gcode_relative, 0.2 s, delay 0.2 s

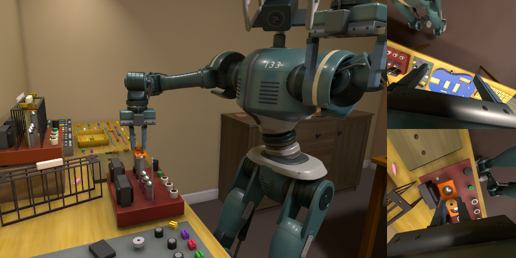R 433 -205 153, 0 0 -100, -95 30 0, 25. L 252 332 408, 0 0 -100, 0 100 0, 110. Base. Camera 767 612 437, -54 -80 -25, -83 56 2

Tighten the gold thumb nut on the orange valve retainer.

T1 G91 G1 X0.0 Y0.0 Z0.0 A0.0 B0.0 C0.0 S39.7
